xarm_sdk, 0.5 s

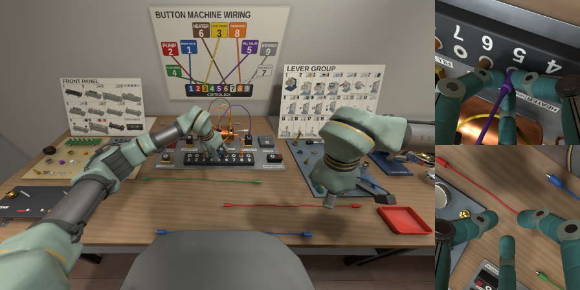R 330 -311 150, 0 -29 -96, 0 96 -29, 23, tips 0 -20 147, 17 10 147, -17 10 146. L 597 -7 50, 27 -30 -91, -61 68 -41, 7, tips 0 13 144, 9 -6 145, -10 -6 144. Base. Head 0 42. Camera 106 -1 547, 74 0 -68, 0 -100 0
right.set_servo_cartesian([330.1, -310.9, 150.2, -163.0, 0.2, -179.7])
right.set_gripper_position(140)
right.move_thumb(0.0, -19.5, 146.5)
right.move_index(17.3, 10.1, 146.7)
right.move_middle(-17.2, 9.5, 146.3)
left.set_servo_cartesian([597.0, -6.7, 49.9, -155.9, 0.0, -138.0])
left.set_gripper_position(44)
left.move_thumb(0.0, 12.6, 143.7)
left.move_index(8.9, -6.5, 144.6)
left.move_middle(-9.8, -5.6, 143.9)
base.move(0.0, 0.0, 0.0)
head.move(0.1, 42.5)

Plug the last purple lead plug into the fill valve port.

right.set_servo_cartesian([331.0, -311.1, 150.0, -163.0, 0.1, -179.7])
right.set_gripper_position(139)
right.move_thumb(0.0, -18.9, 146.1)
right.move_index(17.3, 10.1, 146.1)
right.move_middle(-16.7, 9.6, 146.3)
left.set_servo_cartesian([598.5, -7.5, 53.2, -156.1, 0.0, -138.0])
left.set_gripper_position(73)
left.move_thumb(0.0, 18.7, 146.5)
left.move_index(16.3, -9.5, 146.7)
left.move_middle(-15.9, -8.8, 146.2)
base.move(0.0, 0.1, 0.0)
